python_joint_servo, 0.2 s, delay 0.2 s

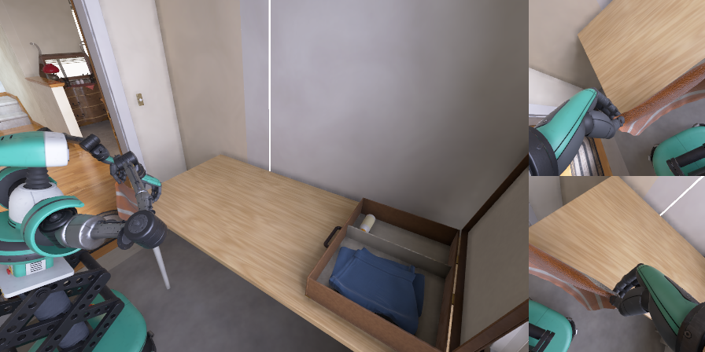R joints 118 67 -72 136 92 -96 70, 412 -161 152, -26 5 -97, 97 1 -26, 0, tips 17 43 123, 17 60 126, 3 55 125, -13 50 122, -27 52 109. L joints 137 52 -91 133 96 -87 81, 409 90 151, -26 -5 -96, -96 2 26, 0, tips 20 -47 122, 16 -61 126, 4 -53 124, -12 -51 122, -28 -53 110. Torso joints 101. Base. Camera -3 -1111 785, 69 52 -50, 60 -80 -1
right.servo_j([2.068, 1.163, -1.250, 2.370, 1.604, -1.667, 1.218])
right.gripper.move(0.000)
right.move_thumb(0.017, 0.043, 0.123)
right.move_index(0.017, 0.060, 0.126)
right.move_middle(0.003, 0.055, 0.125)
right.move_ring(-0.013, 0.050, 0.122)
right.move_little(-0.027, 0.052, 0.109)
left.servo_j([2.399, 0.916, -1.591, 2.317, 1.673, -1.526, 1.418])
left.gripper.move(0.000)
left.move_thumb(0.020, -0.047, 0.122)
left.move_index(0.016, -0.061, 0.126)
left.move_middle(0.004, -0.053, 0.124)
left.move_ring(-0.012, -0.051, 0.122)
left.move_little(-0.028, -0.053, 0.110)
torso.move(0.101)
base.move(0.000, 0.000, 0.000)

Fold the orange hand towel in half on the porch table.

right.servo_j([2.021, 1.127, -1.285, 2.294, 1.537, -1.637, 1.173])
right.move_thumb(0.020, 0.073, 0.107)
right.move_index(0.020, 0.036, 0.116)
right.move_middle(0.004, 0.046, 0.120)
left.servo_j([2.346, 0.899, -1.622, 2.247, 1.614, -1.492, 1.366])
left.move_thumb(0.020, -0.072, 0.108)
left.move_index(0.020, -0.038, 0.117)
left.move_middle(0.004, -0.047, 0.121)
left.move_ring(-0.012, -0.050, 0.122)
